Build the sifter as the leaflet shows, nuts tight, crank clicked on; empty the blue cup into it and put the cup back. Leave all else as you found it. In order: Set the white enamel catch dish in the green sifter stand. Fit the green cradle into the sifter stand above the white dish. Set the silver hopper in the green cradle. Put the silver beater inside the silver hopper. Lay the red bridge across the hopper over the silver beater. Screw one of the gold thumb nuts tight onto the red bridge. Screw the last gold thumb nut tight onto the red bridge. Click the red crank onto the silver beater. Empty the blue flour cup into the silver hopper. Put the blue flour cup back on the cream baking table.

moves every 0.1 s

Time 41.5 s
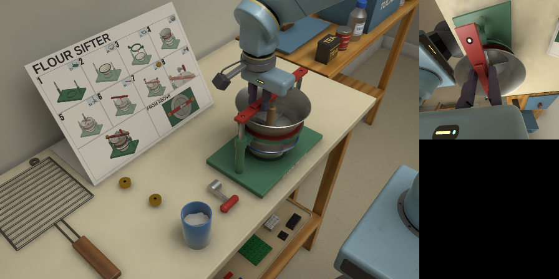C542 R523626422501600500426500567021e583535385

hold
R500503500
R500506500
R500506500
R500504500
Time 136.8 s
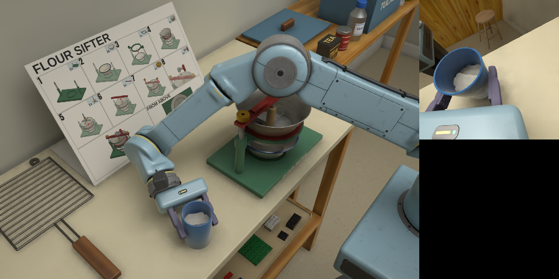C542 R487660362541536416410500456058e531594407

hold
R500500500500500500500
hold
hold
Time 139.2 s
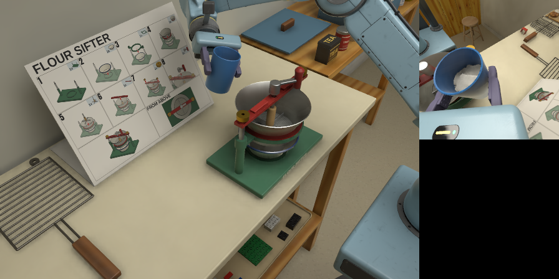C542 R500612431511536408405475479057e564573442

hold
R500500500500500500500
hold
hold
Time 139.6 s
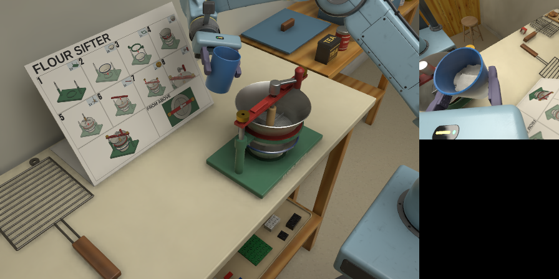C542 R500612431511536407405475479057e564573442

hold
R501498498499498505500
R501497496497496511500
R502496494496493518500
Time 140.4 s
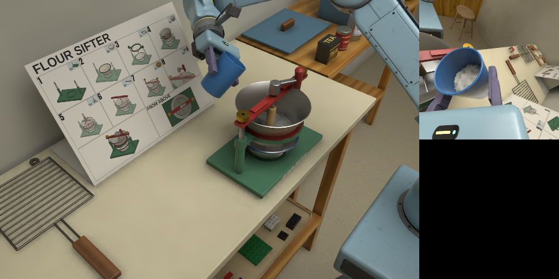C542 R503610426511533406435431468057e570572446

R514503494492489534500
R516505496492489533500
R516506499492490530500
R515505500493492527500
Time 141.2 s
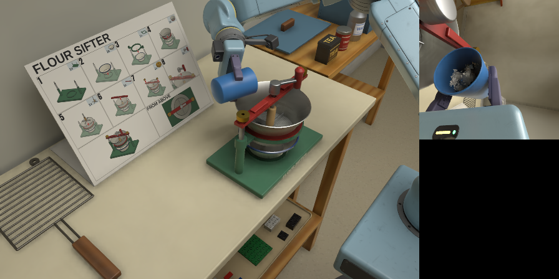C542 R515612424511524404516404478057e585577459

R508497502496497513500
R507497502496497512500
R507496502496497511500
R506496502496498511500
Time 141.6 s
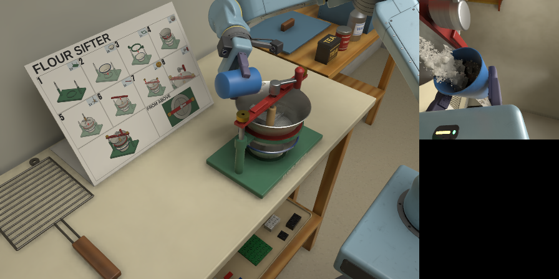C542 R518611425512521403535408484057e589580462

R506496502496498511500
R506496502496498511500
R505496502496498511500
R505497503496498511500
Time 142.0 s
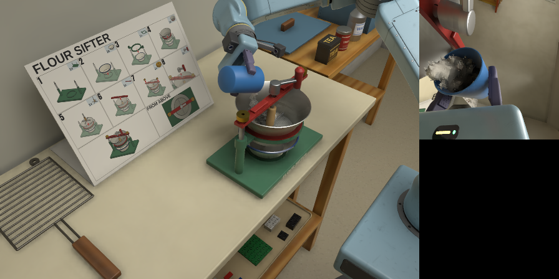C542 R521609426511517402551414491057e593583465

R506497503496498510500
R506496503496498511500
R506496504496498513500
R506496504495498513500
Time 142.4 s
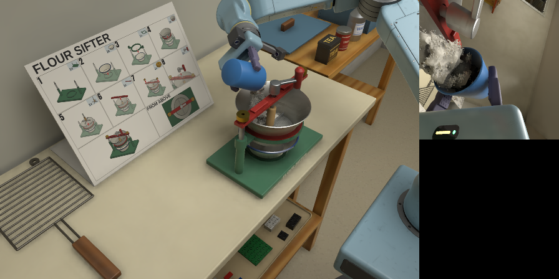C542 R523608427512514402565424497057e596586468

R507496503495499513500
R506497503495499513500
R506497504495499513500
R506498505495499513500
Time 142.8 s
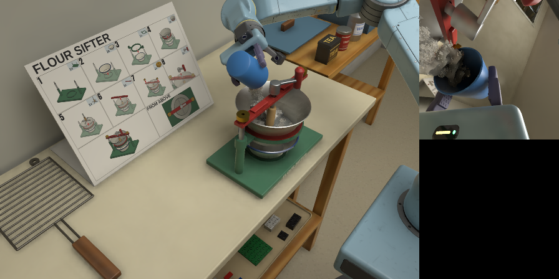C542 R526606429511509401579439503057e600591472

R506498504495499513500
R506499503495499513500
R506499503495499512500
hold
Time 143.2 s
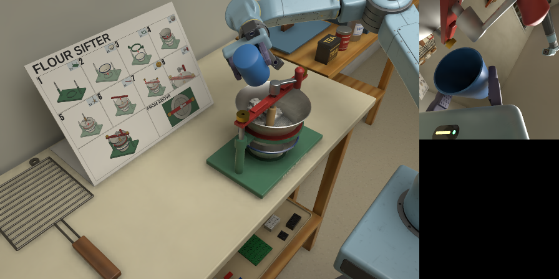C542 R529606430511505401589456508057e603597474

R501500500499500502500
hold
hold
hold
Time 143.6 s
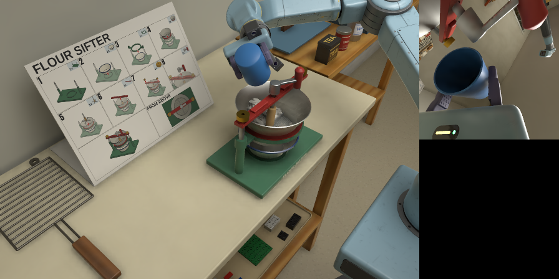C542 R529606430511504401590458509057e603598475

hold
hold
R494500498504501490500
R487500496509502479500
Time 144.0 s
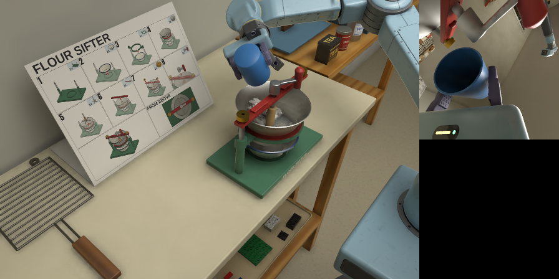C542 R528606430511505401588452507057e602596474

R481500493512503470500
R478502493513504464500
R477504492514506460500
R477505492513507460500
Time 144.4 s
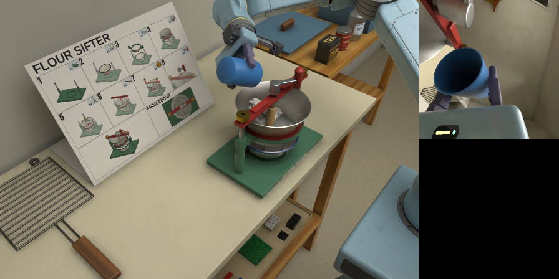C542 R519607427511518402551415490057e592583465

R477503495512508461500
R476501497512509461500
R477499497512510461500
R478500495511510463500
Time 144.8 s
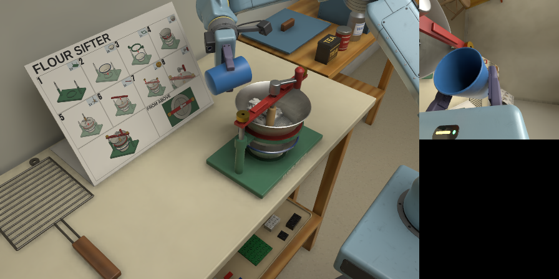C542 R509608426511527404492404472057e579575454

R478508486509507469500
R478518475507503478500
R477526467507502481500
R477530464508502481500
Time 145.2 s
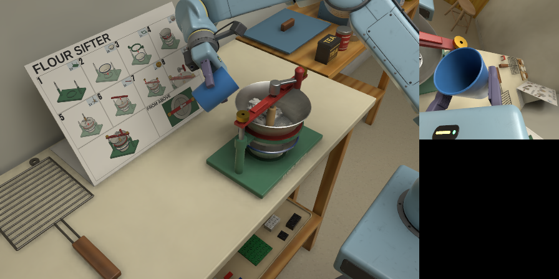C542 R499614417515533407454419464057e566575445

R477531462508502481500
R479531461508502481500
R482532460508502480500
R486531459508502480500
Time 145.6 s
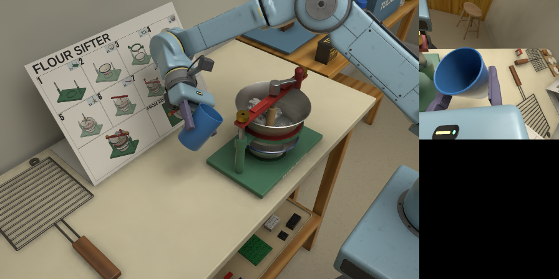C542 R489628400523538410432441457057e552579434

R491531458507502480500
R495531457507502480500
R498531457508502480500
R501530457508502481500
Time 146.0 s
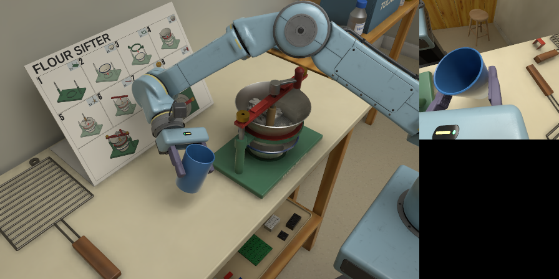C542 R486642381533538413416469455057e541584421

R503529456508502481500
R503529458507502482500
R502529469505502487500
R501528483503501492500
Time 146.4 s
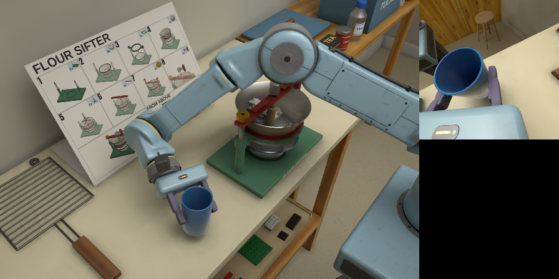C542 R487654364540537416410496456057e533590410

R501522492
R500513497
R500505500
R500503501501500500515
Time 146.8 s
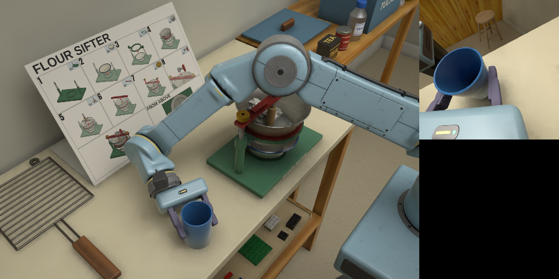C542 R487660362541536416410500456057e531594408

hold
hold
R500500500
hold
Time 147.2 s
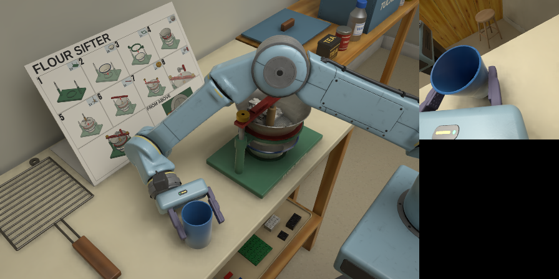C542 R487661362541537416410500456072e531594408

hold
hold
R496492501
R493483502
R492471505
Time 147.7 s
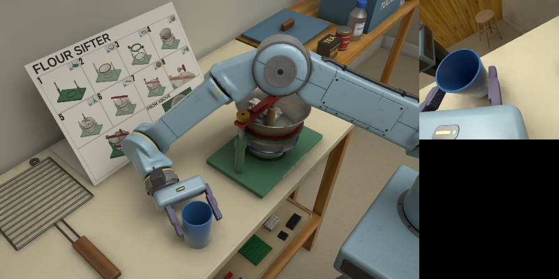C542 R485658363541537416410500456072e531593408

R493462509
R494456510
R495457509
R497467506499500500500
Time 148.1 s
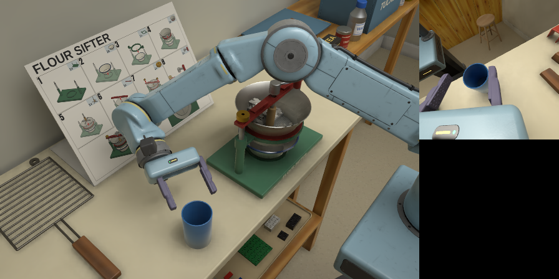C542 R483640367541537416410500456072e535586409

R498479503
R499490501
hold
hold
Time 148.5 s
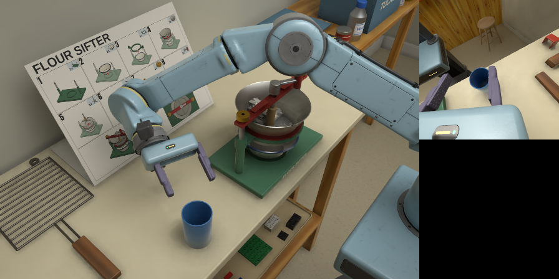C542 R482634367541536416410500456072e536584409

hold
R500500500
hold
hold
